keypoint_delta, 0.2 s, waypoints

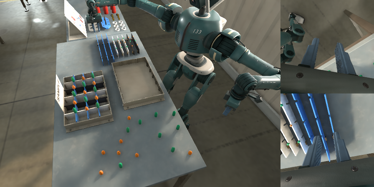R -342 703 1242, 1 100 -1, -96 1 -27, 25. L 443 723 498, -1 100 0, -58 0 -81, 32. Base. Camera 898, 0 76 65, 100 0 0

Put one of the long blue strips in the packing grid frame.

R499515498 L500500500 B500500500
